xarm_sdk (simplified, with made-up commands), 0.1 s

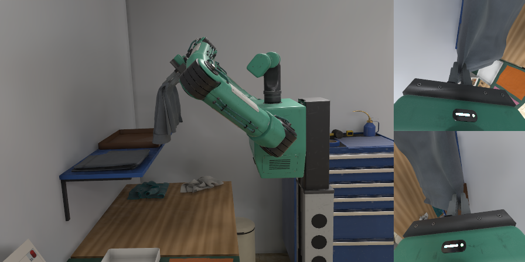R 487 -95 686, 77 -1 -64, 64 0 77, 8. L 488 102 686, 77 -1 -64, -64 0 -77, 8. Base. Camera 263 1552 753, 8 -98 -18, -100 -7 -5
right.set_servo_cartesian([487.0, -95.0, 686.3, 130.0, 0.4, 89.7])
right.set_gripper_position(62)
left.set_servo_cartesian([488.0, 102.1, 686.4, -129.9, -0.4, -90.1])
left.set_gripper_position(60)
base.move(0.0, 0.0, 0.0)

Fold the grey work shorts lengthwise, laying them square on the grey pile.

right.set_servo_cartesian([487.1, -101.8, 686.0, 129.9, 0.2, 89.8])
right.set_gripper_position(42)
left.set_servo_cartesian([488.1, 95.3, 687.3, -129.7, -0.2, -89.9])
left.set_gripper_position(31)
base.move(0.1, -1.3, -0.1)
